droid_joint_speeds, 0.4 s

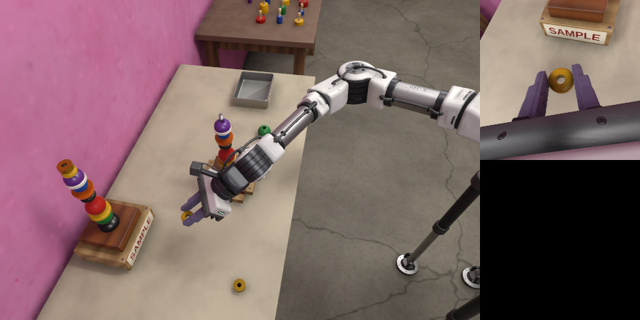R joints 34 83 -91 93 48 -51 -132, 924 193 887, 70 32 -64, 41 -91 0, 31. Torso joints 603. Base. Camera 665 562 1612, 18 -60 -78, -98 -20 -7

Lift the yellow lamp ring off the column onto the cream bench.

[-0.18, -0.26, -0.18, -0.32, -0.15, 0.36, -0.16, 0.80, 0.000, 0.000, 0.000, 0.000]
